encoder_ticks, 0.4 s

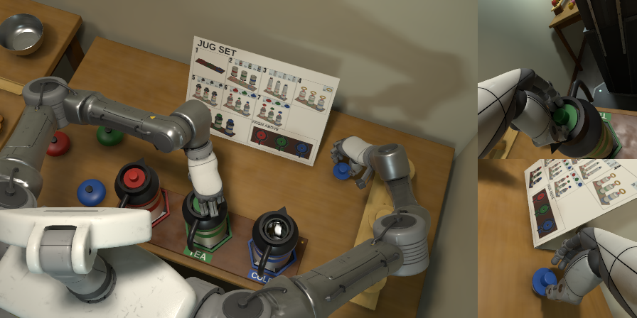R joints 59 46 -107 51 -10 31 81, 700 -283 63, 0 1 -100, 50 86 1, 37, tips 14 24 134, 26 78 135, 7 78 135, -11 43 71. L joints 51 36 -61 127 92 -77 -44, 378 -3 246, -2 -1 -100, 71 70 -2, 35, tips 14 -25 134, 25 -76 136, 7 -76 136, -11 -43 71. Torso joints 856. Base. Camera -18 -285 1528, 38 18 -91, 42 -91 0
2725,2572,834,2627,1940,2402,2973,37,14,24,134,26,78,135,7,78,135,-11,43,71,2632,2459,1358,3492,3093,1177,1550,35,14,-25,134,25,-76,136,7,-76,136,-11,-43,71,856,0,0,2048

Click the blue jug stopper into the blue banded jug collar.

2698,2538,843,2572,1954,2415,2946,18,16,33,134,26,68,135,7,68,135,-11,43,72,2631,2459,1358,3492,3093,1177,1550,35,14,-25,134,25,-76,136,7,-76,136,-11,-43,71,856,0,0,2048
